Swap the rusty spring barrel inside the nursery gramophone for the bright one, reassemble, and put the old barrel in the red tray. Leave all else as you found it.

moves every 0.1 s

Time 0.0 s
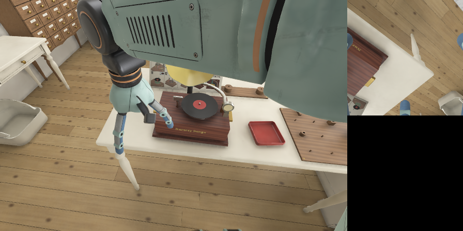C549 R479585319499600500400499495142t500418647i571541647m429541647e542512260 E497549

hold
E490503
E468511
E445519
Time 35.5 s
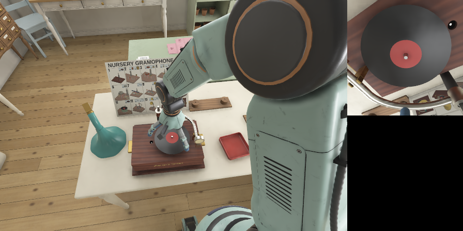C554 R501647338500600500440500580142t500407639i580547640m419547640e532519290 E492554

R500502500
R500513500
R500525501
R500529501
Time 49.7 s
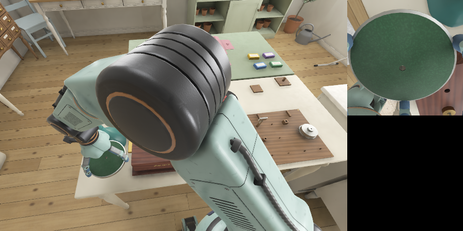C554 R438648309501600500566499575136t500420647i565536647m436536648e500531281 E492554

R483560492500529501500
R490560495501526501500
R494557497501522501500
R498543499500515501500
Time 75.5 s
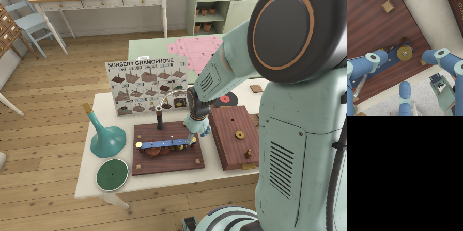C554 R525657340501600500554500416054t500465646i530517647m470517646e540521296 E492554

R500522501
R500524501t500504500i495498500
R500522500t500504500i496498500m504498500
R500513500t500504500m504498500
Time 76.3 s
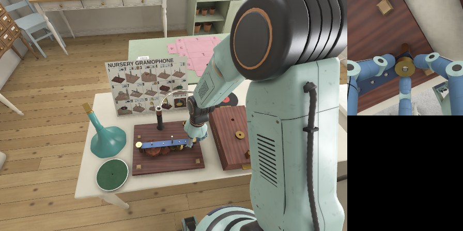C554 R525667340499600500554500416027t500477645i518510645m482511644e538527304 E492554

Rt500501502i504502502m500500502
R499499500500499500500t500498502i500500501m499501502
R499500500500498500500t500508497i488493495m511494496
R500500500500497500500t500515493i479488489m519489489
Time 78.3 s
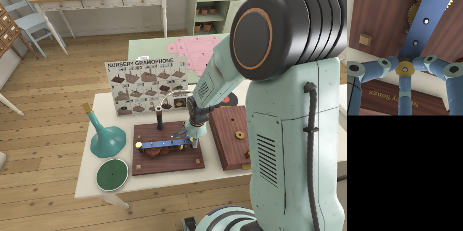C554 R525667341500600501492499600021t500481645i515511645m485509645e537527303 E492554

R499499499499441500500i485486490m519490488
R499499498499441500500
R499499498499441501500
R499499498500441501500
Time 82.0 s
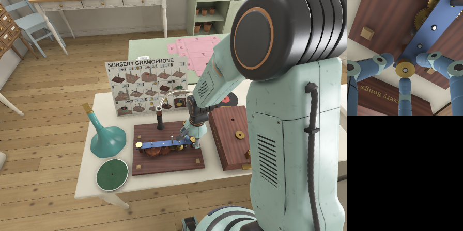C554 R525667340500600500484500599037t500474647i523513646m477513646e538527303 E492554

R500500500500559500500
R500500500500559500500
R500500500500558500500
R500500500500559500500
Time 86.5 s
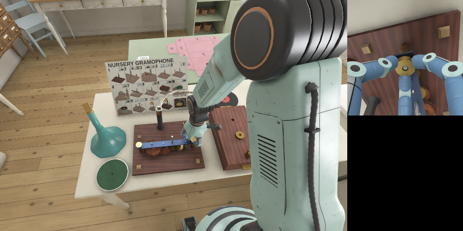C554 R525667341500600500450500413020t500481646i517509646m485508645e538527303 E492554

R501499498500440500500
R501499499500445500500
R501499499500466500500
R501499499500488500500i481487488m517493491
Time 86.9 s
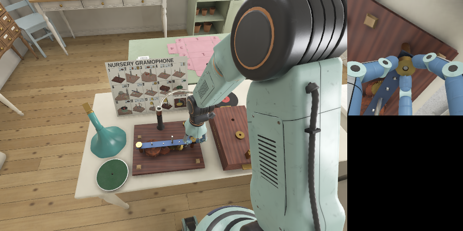C554 R525667341500600500511501401020t500481646i517509646m486509645e538527303 E492554

hold
hold
R501499500499502500500t500512495i485490492m513495494
R501499500499503500500t500504498i495496497m504498498
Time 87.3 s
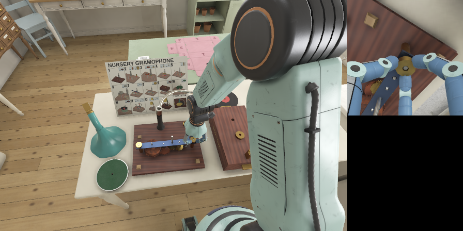C554 R525667341500600500511500401021t500481646i517509646m485509645e538527303 E492554

R501499499500505500500t500499500i501500500m499500500
R501499499500510500500t500497500i503501500m498501500
R500499500500529500500t500496500i503502500m497502500
R500500500500549500500
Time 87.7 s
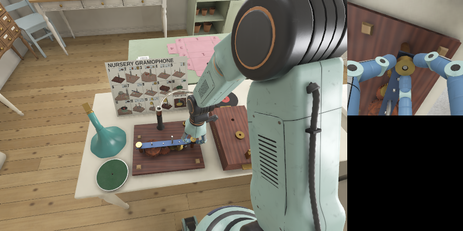C554 R525666341499600500480500402028t500477646i520510646m483510645e538526303 E492554

R500500499500558500500
R500500500500560499500t500499500i501501500m497501500
R500500500500560499500t500499500i501501500m497502500
R500501500500558500500t500498500i501501500m497502501
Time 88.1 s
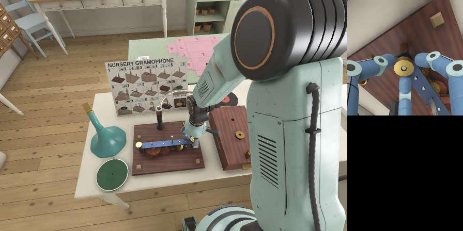C554 R525666340500600500411500454032t500476646i522512646m480512645e538526303 E492554

R500500500500559500500i501501500m498501501
R500500500500559500500
R500500500500560500500
R500500500500559500500
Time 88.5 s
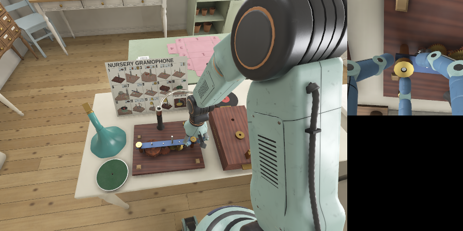C554 R525666340500600500409500541035t500474646i522512646m478513646e538527303 E492554

R500500500500559500500
R500500500500558500500
R500500500500558500500
R500500500500560500500
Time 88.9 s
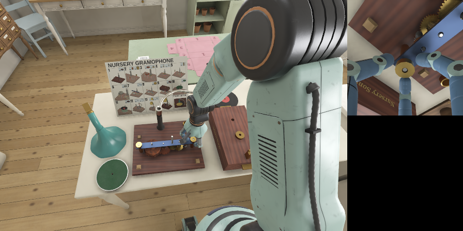C554 R525666340500600500474500597035t500474646i522512646m478513646e538527303 E492554

R500500500500559500500
R500500500500558500500
R500500500500559500500
R500500500500560500500
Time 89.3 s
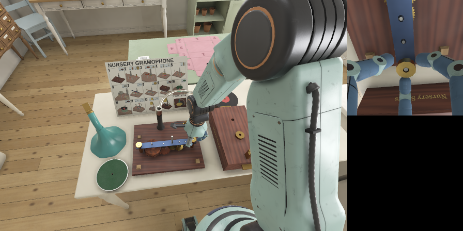C554 R525666340500600500559500581035t500474646i522512646m478513646e538527303 E492554

R500500500500559500500
R500500500500559500500
R500500500500559500500
R500500500500558499500
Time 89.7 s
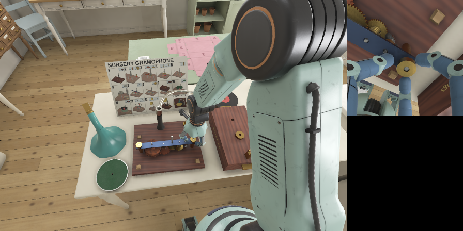C554 R525666340500600500600500505035t500474646i522512646m478513646e538527303 E492554

R500500500500559499500
R500500500500559500500
R500500500500558500500
R500500500500555500500
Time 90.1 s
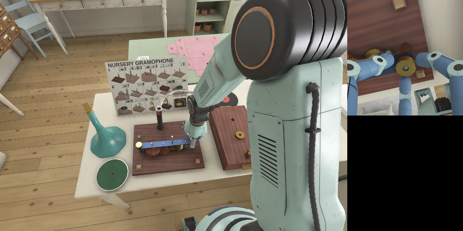C554 R525666340500600500568500427035t500474646i522512646m478513646e538527303 E492554

R500500500500535500500
hold
hold
hold
Rt500504500i496499500m504498500
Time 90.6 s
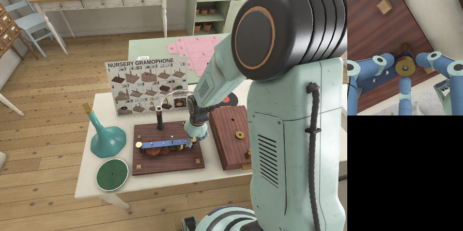C554 R525666340499600500552500414035t500474646i522512646m478513646e538527303 E492554

R500500500500498500500
R500500500500497500500i496498500m504498500
R500500500500497500500t500504500i497498500m504498500
R500500500500496500500i499499500
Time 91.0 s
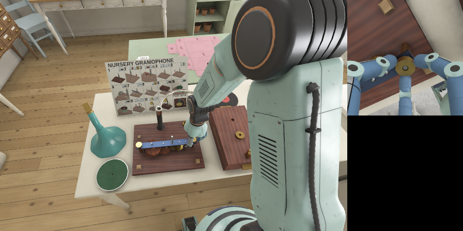C554 R525666340499600500555500416027t500479646i519511646m482510646e538527303 E492554

R500500500500491500500t500499500m500499500
R500500500500472500500t500504498i493496497m506496497
R500500500500452500500t500509496i487492494m511494494
R500500500500442500500m512494494
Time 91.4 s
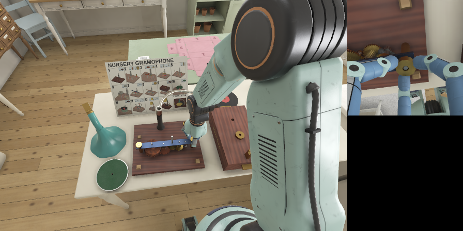C554 R525666340500600500589500455022t500481645i517511646m484507646e538527303 E492554

R500500500500440500500t500509496i487491493m514494493
R499499500500442500500t500510495i485489491m516494491
R499499500500442501500t500512494i483488490m518493490
R499500500500441501500t500513494i481486488m520492488
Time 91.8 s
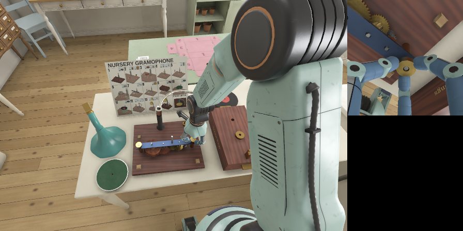C554 R525667340500600500592500540020t500482645i516512646m484508645e538527303 E492554

R499499500500440500500
R499499501500441500500
R499500501500441501500i482485488
R499499500500441501500m521492488
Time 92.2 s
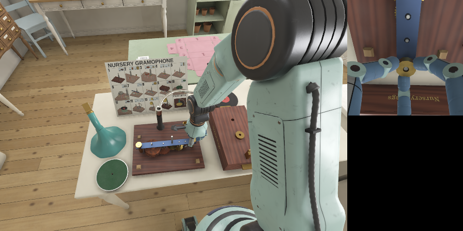C554 R525667340500600500527500596020t500482645i516511646m484507645e538527303 E492554

R498499500500441500500
R498500500500441500500
R498500500500441500500t500512494i483485489m521494489
R498499499500441500500
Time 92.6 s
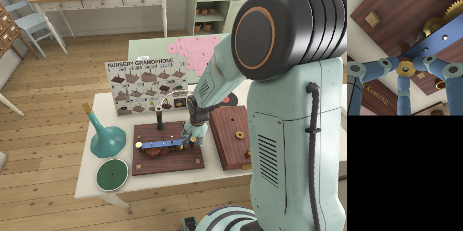C554 R525667341500600500443500582020t500482645i515511645m484507645e538527303 E492554

R498500499500440500500i484485489m522495489
R498500499500440500500
R499500498499441500500
R499500498499442500500
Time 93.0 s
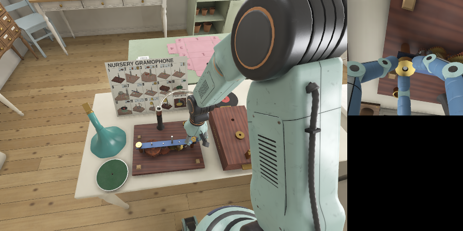C554 R525666341500600500400500507020t500481645i516510645m484507645e538527303 E492554

R499500498500441500500
R499500498500440500500
R500500498500440500500
R500500498499441500500
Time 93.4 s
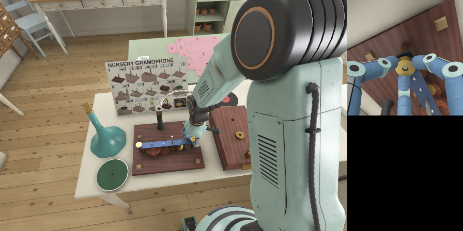C554 R525666341500600500432500427020t500481645i517509645m485507645e538527303 E492554

R500500498499442500500
R500500498500441500500
R501500499500445500500m520496489
R501500499500465500500
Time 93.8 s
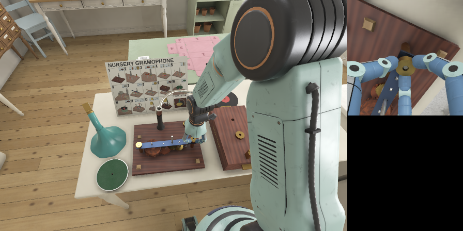C554 R525666341500600500506500400020t500481645i517509646m486508645e538527303 E492554

hold
R501500500500498500500
Ri480488488m519495490
Rt500510495i485491492m514495493
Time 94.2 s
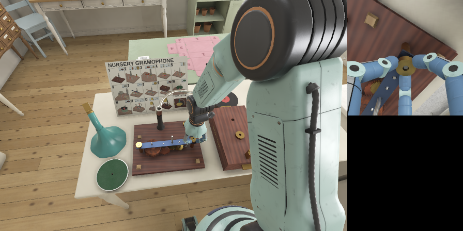C554 R525666341500600500512500401020t500481645i517509646m486508645e538526303 E492554

R501500500499502500500t500504499i495497498m505499498
R501500499499503500500t500499500i501500500m499501500
R501500499500505500500t500497500i503501500m498502500
R501500499500510500500t500496500i503501500m497502500
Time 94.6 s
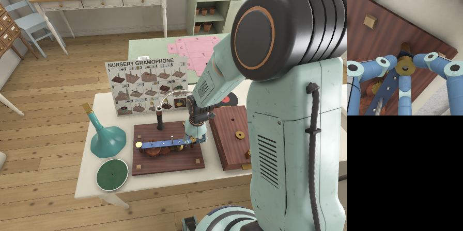C554 R525666340500600500506500400026t500478646i520510646m484509645e538526303 E492554

R501500500500529500500
R500500500500549500500
R500500500500557500500i501501500m497502500
R500500500500559500500t500499500i501501500m497502500
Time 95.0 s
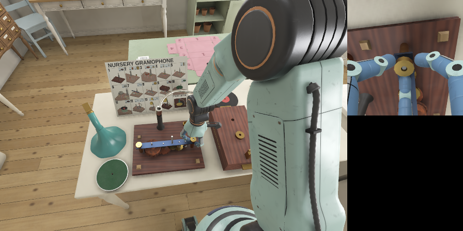C554 R525666340500600500440500420030t500476646i521511646m481511645e538526303 E492554

R500500500500560500500t500498501i501502501m496502501
R500500500500559500500
R500500500500559500500i501501500
R500501500500560499500t500499500
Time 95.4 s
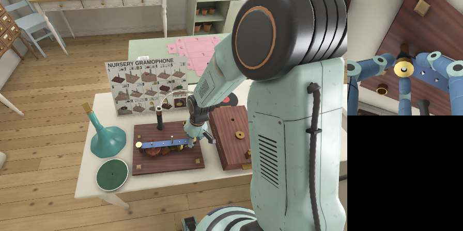C554 R525666340500600500400500496035t500475647i522513647m478512646e538526303 E492554

R500501500500558499500
R500500500500559500500
R500499500500559500500
R500500500500558500500
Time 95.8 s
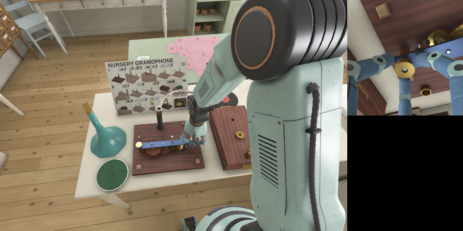C554 R525666340500600500435500576036t500474646i523513646m478513646e538526303 E492554

R500500500500558500500
R500500500500558500500
R500500500500560500500
R500500500500559500500
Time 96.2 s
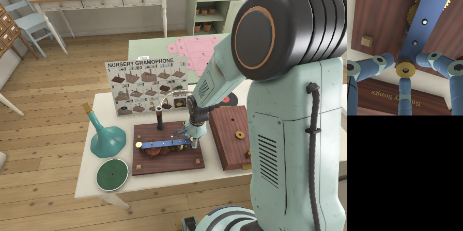C554 R525666340500600500517500599036t500474646i523513646m478513646e538527303 E492554

R500500500500559500500
R500500500500559500500
R500500500500559500500
R500500500500559499500
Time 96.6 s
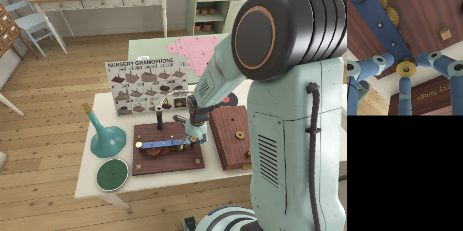C554 R525666340500600500587501549036t500474646i523513646m478513646e538527303 E492554

R500500500500559499500
R500500500500559500500
R500500500501559500500
R500500500500559500500
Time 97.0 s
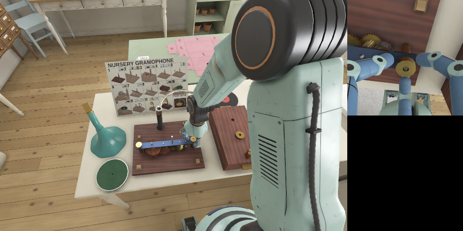C554 R525666340500600500593500463036t500474646i523513646m478513646e538526303 E492554

R499500500500559500500
R500500500500554499500
R500500500500534499500
R500500500500512500500
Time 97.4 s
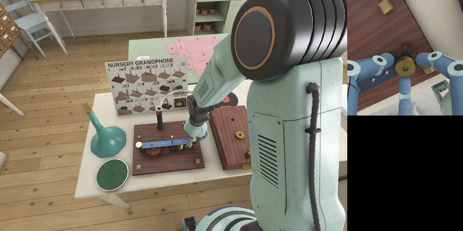C554 R525666340500600500553500415036t500474646i523513646m478513646e538527303 E492554

hold
hold
R500500500500498500500t500504500i496498500m504498500
hold
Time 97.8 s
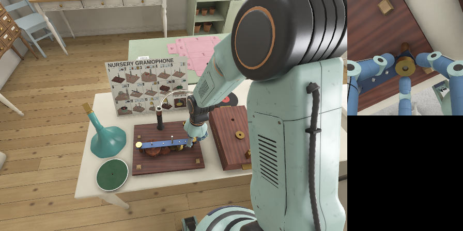C554 R525666340500600500554500416032t500476646i521512646m479512646e538527303 E492554

R500500500500498500500t500504500m504498500
R500500500500497500500t500504500i496498500m504498500
R500500500500495500500t500502500i498499500m501499500
R500500500500490500500t500504499i494497498m505497498
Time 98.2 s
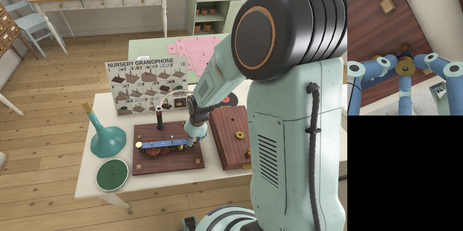C554 R525666340500600500559500419025t500479647i519511647m483510646e538527303 E492554

R500500500500472500500t500507497i489494495m510494495
R500500500500452500500i491494495m508495496
R499500500500443500500t500508496i490492494m509495495
R499500500500441500500t500509496i489491494m511494494
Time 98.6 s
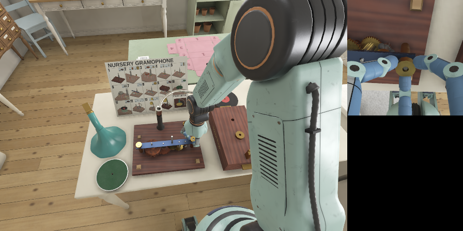C554 R525666340500600500597500476022t500481646i517511646m485509645e537527303 E492554

R499500500500441501500t500510495i486489492m513493493
R499499500500441501500t500512494i484488490m515491491
R499499500500441500500t500513494i482487489m517490490
R499499500500441500500m518489489
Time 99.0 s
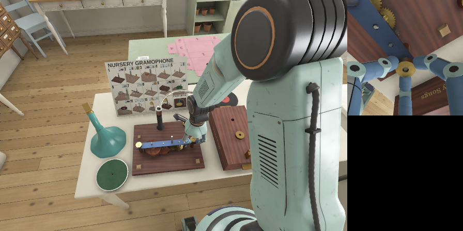C554 R525666340500600500580500561021t500482645i517511646m485509645e538527303 E492554

R499499500500441500500i482486489
R499499500500441500500
R499499499500441500500
R499499499499440501500
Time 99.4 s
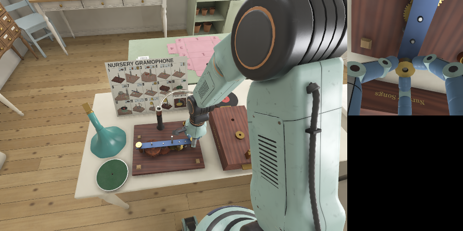C554 R525666341500600501503499600021t500481645i516510645m484509645e538526303 E492554

R499499499499441500500
R499499499500441500500
R499499499500442500500
R499499499500440500500t500514493i484488490m520491489
